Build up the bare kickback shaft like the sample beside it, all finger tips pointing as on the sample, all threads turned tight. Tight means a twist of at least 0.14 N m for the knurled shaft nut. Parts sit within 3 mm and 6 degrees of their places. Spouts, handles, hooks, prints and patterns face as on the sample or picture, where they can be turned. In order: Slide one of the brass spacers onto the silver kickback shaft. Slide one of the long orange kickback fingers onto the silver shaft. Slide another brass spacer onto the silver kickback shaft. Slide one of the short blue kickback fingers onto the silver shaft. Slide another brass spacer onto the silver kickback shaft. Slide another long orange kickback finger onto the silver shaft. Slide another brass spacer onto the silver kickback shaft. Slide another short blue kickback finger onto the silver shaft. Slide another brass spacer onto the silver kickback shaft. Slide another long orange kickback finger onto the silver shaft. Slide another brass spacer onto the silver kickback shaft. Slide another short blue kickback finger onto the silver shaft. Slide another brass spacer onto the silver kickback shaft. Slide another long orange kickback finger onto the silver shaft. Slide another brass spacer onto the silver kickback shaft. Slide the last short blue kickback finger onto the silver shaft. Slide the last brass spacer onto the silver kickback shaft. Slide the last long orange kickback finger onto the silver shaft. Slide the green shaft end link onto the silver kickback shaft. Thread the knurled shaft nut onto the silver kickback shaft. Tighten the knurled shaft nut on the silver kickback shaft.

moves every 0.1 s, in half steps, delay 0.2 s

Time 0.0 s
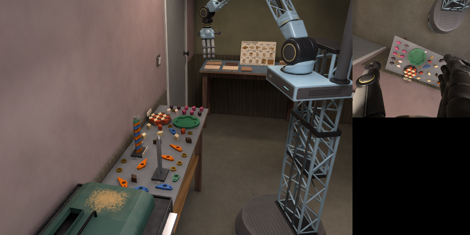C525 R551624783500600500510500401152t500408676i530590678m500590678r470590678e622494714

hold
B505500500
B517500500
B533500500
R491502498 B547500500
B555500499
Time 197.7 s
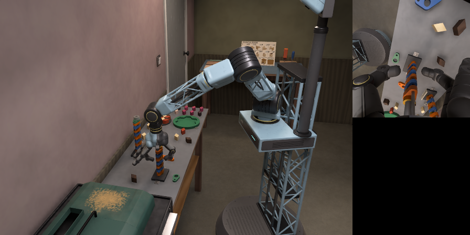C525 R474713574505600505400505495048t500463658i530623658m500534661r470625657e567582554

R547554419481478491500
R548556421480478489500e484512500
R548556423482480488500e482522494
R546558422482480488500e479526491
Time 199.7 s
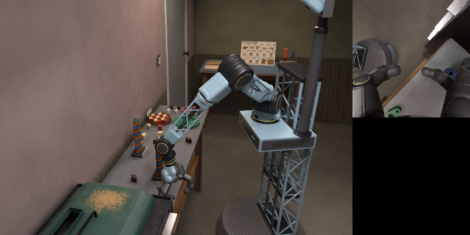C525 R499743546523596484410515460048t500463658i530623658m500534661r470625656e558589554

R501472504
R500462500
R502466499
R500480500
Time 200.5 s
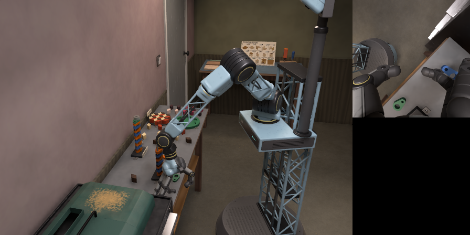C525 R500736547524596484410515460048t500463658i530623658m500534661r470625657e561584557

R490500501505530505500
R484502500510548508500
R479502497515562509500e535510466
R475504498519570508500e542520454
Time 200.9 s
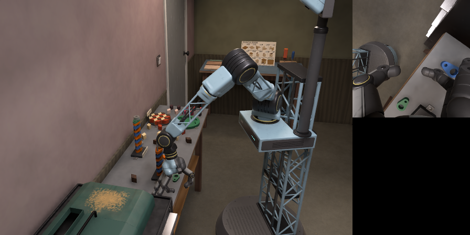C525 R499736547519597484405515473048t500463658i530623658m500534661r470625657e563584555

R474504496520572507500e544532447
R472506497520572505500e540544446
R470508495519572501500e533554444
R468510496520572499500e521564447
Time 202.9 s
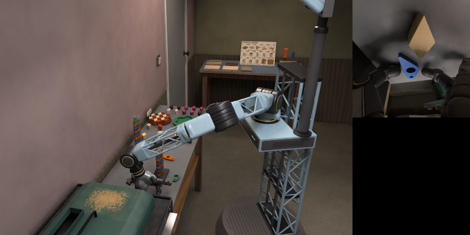C525 R468750541538592492539492592047t500464657i530623658m500534661r470625657e545635541

hold
R501506502
R501496504502498501500t500496505m500502503
R502482506503496505500t500495505
R503470512505488517500t500495505
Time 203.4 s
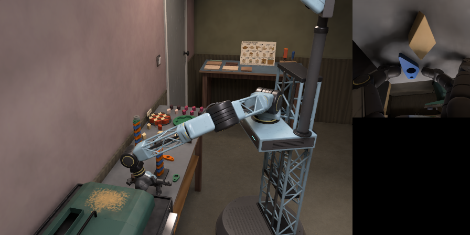C525 R468750541537592492539493592047t500464657i530623658m500534661r470625657e546634541

R504466515507478527500t500498501
R504480509507472535500t500501500e579468454
R499500498508470537500e582486452
R499514490507472533500t500501499
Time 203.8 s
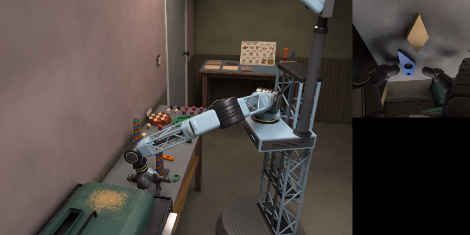C525 R468746543528596496532494594053t500460662i530623658m500536663r470625657e552628538

R499520488505476528500
R498524492503484520500
R499524496
R500516500501498504500
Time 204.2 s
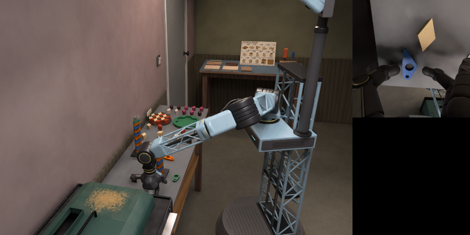C525 R468747542506600503515496599052t500461661i530623658m500536663r470625657e566626530

R501508502
hold
hold
R501508502t500502498m500498497
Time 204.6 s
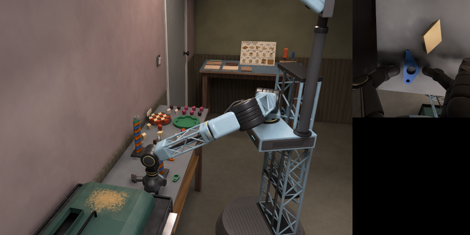C525 R467750541501600503511497599051t500462660i530623658m500536663r470625657e568627529

Rt500504498m500495497
hold
Rt500503500m500496499
Rm500496499
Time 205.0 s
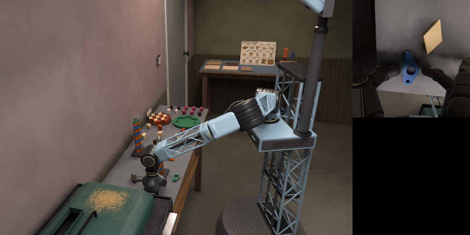C525 R467751541501600503511496599047t500463658i530623658m500534661r470625657e568627529

Rt500502501m500494500
Rt500503501m500495500
Rt500506501m500495500
Rm500501499
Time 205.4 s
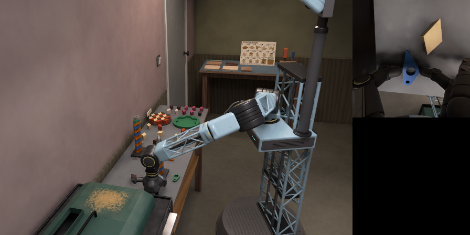C525 R467751541501600504512496599039t500466657i530623658m500529660r470625657e568627528

Rt500506498i500499500m500490496r500498502
Rt500511495i500496503m500479490r500494505
R501500502t500515492i500493506m500471484r500493506
R502486501500502500500i500494505m500473485r500492506
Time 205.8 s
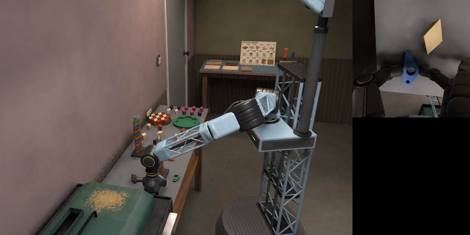C525 R467751541501600504512496599033t500470657i530619662m500526660r470623659e568627529

R505464503500504500500t500517493i500495504m500472485r500492506e514482498
R509434510501514502500i500495504r500492506e524466498
R512414524501526502500i500496503r500492505e529454501
R509402541499538502500i500497502r500492505e523444508
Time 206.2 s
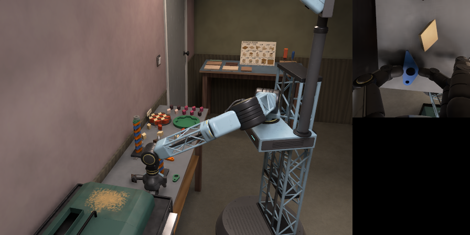C525 R468747542501600504514496599031t500470657i530612667m500525660r470614666e569626528

R502402555499544502500r500492505e516448512
R498404563501548502500t500517492r500492505e510454514
R497406567502550499500e504460515
R495408569500552500500i500499501m500473486e500462516
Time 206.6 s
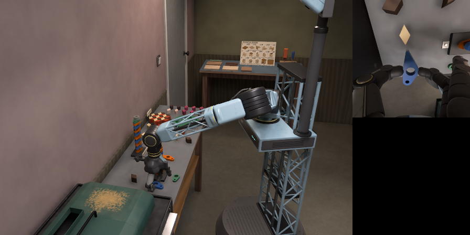C525 R469727550499600503540498591031t500470658i530608670m500525660r470604672e575615530

R495406569500552500500e498464517
R495408569500552500500e496466518
R495408569500552500500e492470519
R496412573500552500500
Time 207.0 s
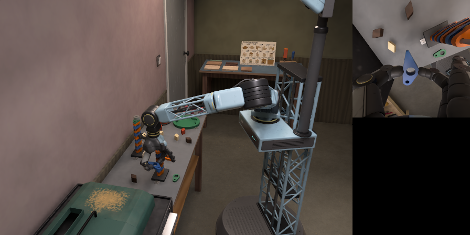C525 R469708564500600503571498571031t500470658i530607671m500525660r470600675e576607533

R497416577499552498500
R497426577499552498500
R500438579502548499500e482488517
R505456565500540500500e486496510
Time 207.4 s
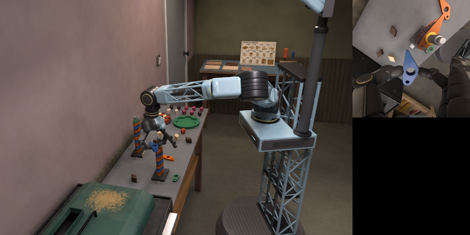C525 R468690579501600502592498539031t500470658i530606672m500525660r470600675e574600537

R508474547500528500500
R505490526500516500500
R501496510
hold
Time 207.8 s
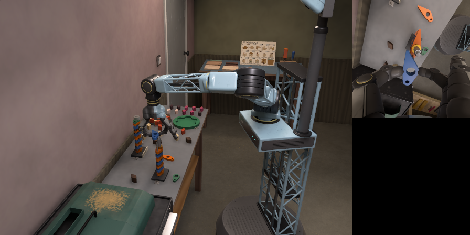C525 R469683591501600502599498514031t500470658i530606672m500525660r470600675e571598540

hold
R509498520499512498500
R516500539498522499500
R517508543498524501500
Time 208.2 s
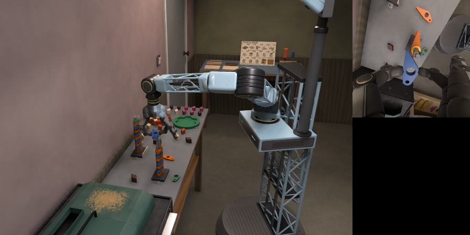C525 R469683592501600502599498513031t500470658i530606672m500525660r470600675e571598540

R514520529498518501500
R509526512
R503524505
R501522502
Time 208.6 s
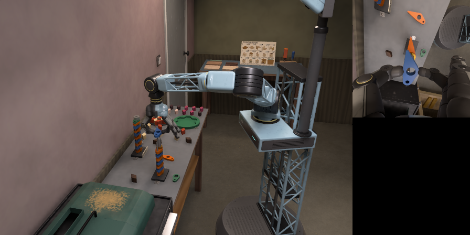C525 R473685599502600500600498497031t500470658i530606672m500525660r470600675e570597541

R500524500e494516493
R500524500e496518491
R500528500
R500538500
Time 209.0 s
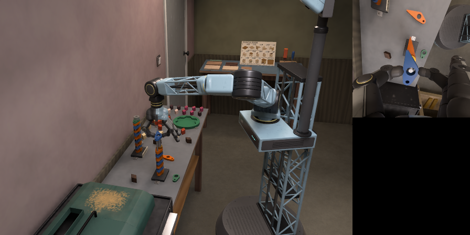C525 R473691599502600500600498497031t500470658i530606672m500525660r470600675e568601540

R500550500
R500548500
R501536502e496522491
R502518501e497514495
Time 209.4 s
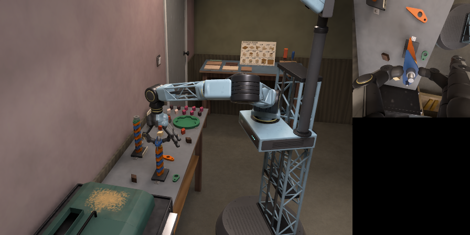C525 R473701599502600500600498498031t500470658i530606672m500525660r470600675e566604539

R502506501
hold
hold
Rt500513494m500479491
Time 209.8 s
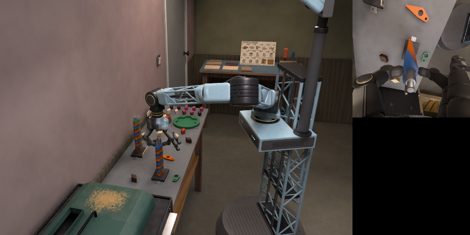C525 R473703599502600500600498498031t500470658i530606672m500525660r470600675e566606538

Rt500504498i500501500m500492497
Rt500499500m500499500
Rm500500499
R500500500i500500501
Rt500500499i500498502m500500499
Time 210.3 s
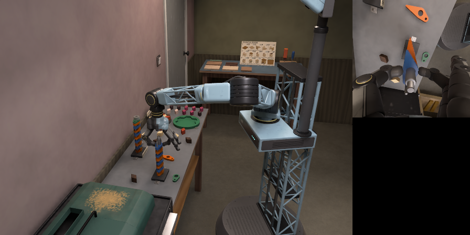C525 R473703599502600500600498497035t500468658i530606672m500526661r470600675e566606538

Rt500498500i500499501m500502500
Rt500496500m500503500
hold
Rt500499500i500506496m500503500r500506497
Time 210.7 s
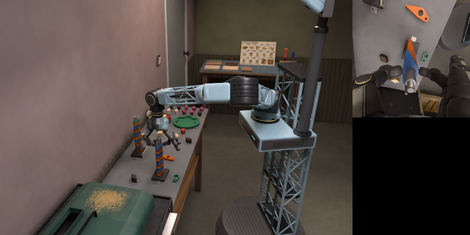C525 R473703599502600500600498497038t500467658i530605672m500528660r470600675e566606538

Rt500501500i500507495m500501500r500514491
Ri500513490m500501500r500513491
R499500504i500510493r500512492
R498502523499498502500t500501500i500509493r500513490
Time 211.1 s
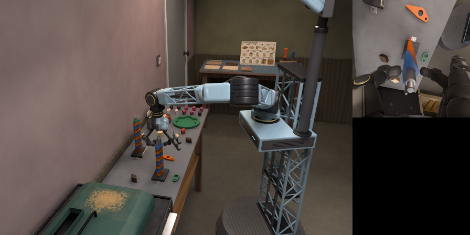C525 R473703599502600500600498497042t500466658i530608670m500531660r470608670e566606538

R496504547497494503500i500513489r500510492
R495508574495488503500e459484533
R496510594495484503500r500503497e450482544
R501512607493482506500e444478554
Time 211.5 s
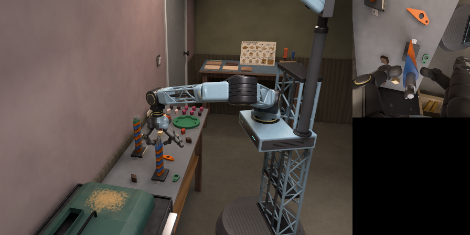C525 R472704604501600499600499499041t500466658i530615665m500531660r470621660e563605540

R507510612493482506500i500503497e442474561
R511510613493482506500i500503497r500501499e441474565
R514512610493480504500e440478570
R519512611493480504500i500503497e439480576
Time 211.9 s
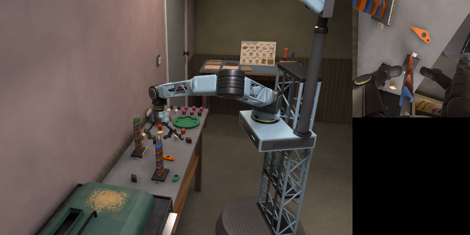C525 R472706624498600494599503512041t500467658i530619662m500531660r470624657e552600551

R519512613493482504500i500503497e441480582
R521512612493482504500i500503497e440484586
R521512610493482504500i500505496e441488590
R521512610493482504500e442492596
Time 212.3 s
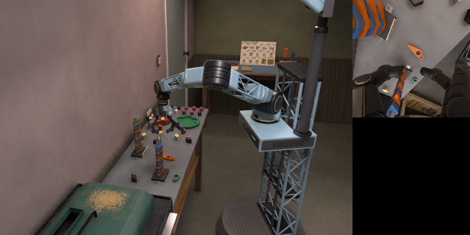C525 R476709649496599487596507527041t500467658i530616664m500531660r470625657e536595572

R521514610493482504500i500506495e443498600
R521512610492482502500i500505496e444502603
R521512610492482502500i500504496e447506607
R521512610492480502500e451512612
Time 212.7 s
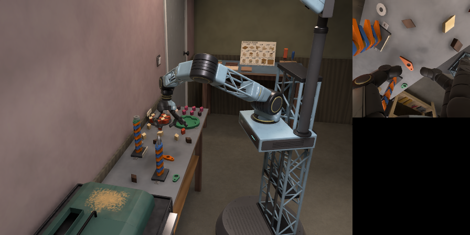C525 R480712672495598481591512539041t500467658i530621660m500531660r470625657e524594592

R523514612490480503500e455516613
R521512610490482503500e460520616
R521512610492482502500e466522614
R521512610492482502500e472526615
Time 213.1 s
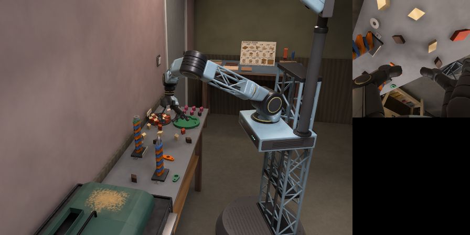C525 R484714691497597474586516549041t500467658i530624657m500531660r470625657e517596610

R521514610492482502500e477530616
R521514612492482500500e481534617
R521512610492482500500e487534617
R523512610492482500500e493538616
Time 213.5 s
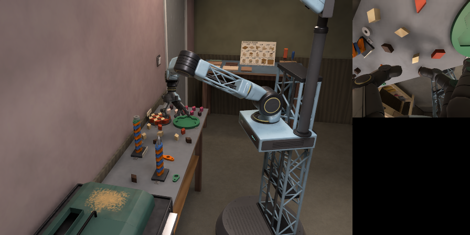C525 R489717717500594467577521560041t500467658i530624657m500531660r470625657e509603640

R522514608492482500500e499542614
R523516610492482500500e503546615
R521514610492482500500e509548613
R521516610493482498500e515552614
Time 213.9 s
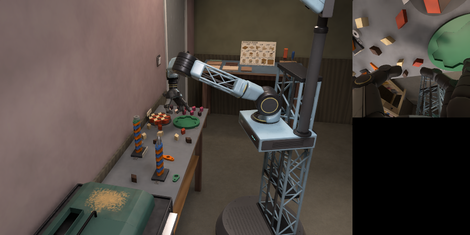C525 R493719737505592462570524568041t500467658i530624657m500531660r470625657e508610658

R520516608493484498500e521556612
R520514608492484500500e528560617
R522514608492482500500
R521518598493484498500
